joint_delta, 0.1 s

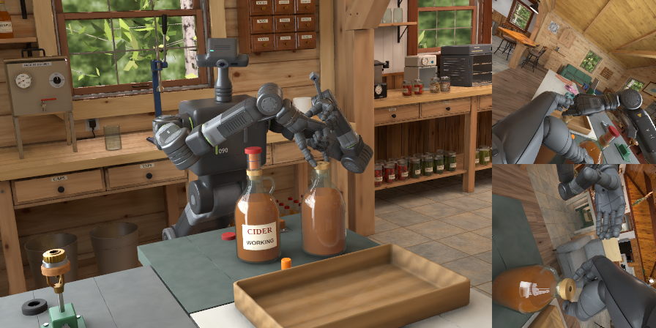R joints 94 15 -57 67 -86 78 112, 609 15 1043, 45 15 -88, -31 95 0, 26, tips 14 19 124, 15 76 126, 6 45 63, -10 43 56, -22 42 51. L joints 56 40 -21 134 50 -67 100, 473 79 1130, 26 -92 -29, -97 -23 -12, 96, tips 15 12 123, 21 -106 124, 4 -106 125, -13 -107 122, -28 -104 102. Torso joints 213. Base. Camera 1828 -832 1375, -87 44 -22, 46 88 -6

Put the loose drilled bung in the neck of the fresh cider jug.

R515505506486508515495508t501494500i501506500m500499506r500499502l500499501 B500500500
